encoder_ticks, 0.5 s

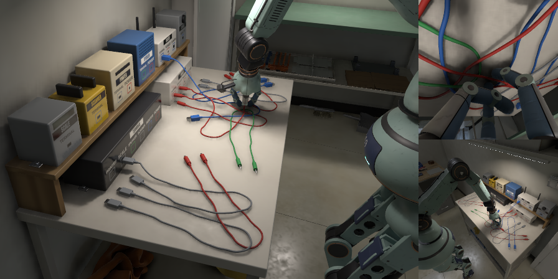R joints 10 43 110 -53 24 120, 462 -168 13, 6 -35 -93, 16 -92 35, 27, tips 0 29 102, 13 8 147, -17 10 149. Torso joints 307. Base. Camera 324 915 565, 19 -82 -54, -97 -25 4
2159,2538,3297,1446,2318,3409,27,0,29,102,13,8,147,-17,10,149,307,0,0,2048

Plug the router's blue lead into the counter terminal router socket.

2159,2540,3295,1446,2316,3409,19,0,29,102,4,2,143,-16,8,148,307,0,0,2048
